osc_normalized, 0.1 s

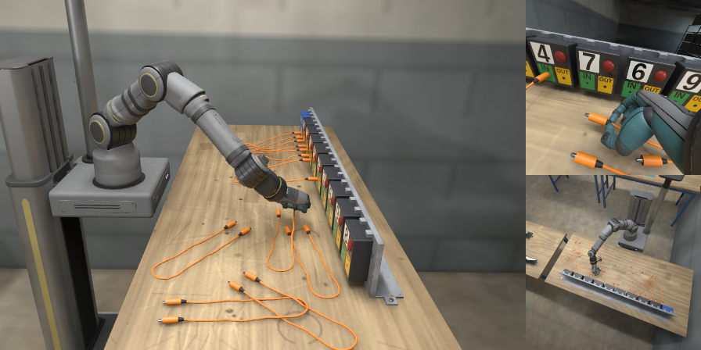R 573 -159 891, 8 57 -82, 98 -20 -4, 0, tips 15 28 90, 16 43 92, 5 37 57. Base. Camera 444 -1153 1422, 3 92 -40, 100 -3 3

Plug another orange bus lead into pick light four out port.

[-0.007, 0.068, 0.021, 0.022, 0.015, -0.205, 1.00, 0.000, 0.000, 0.000, 0.000, 0.000, 0.000, 0.000, 0.000, 0.000, 0.000, 0.000, 0.000]
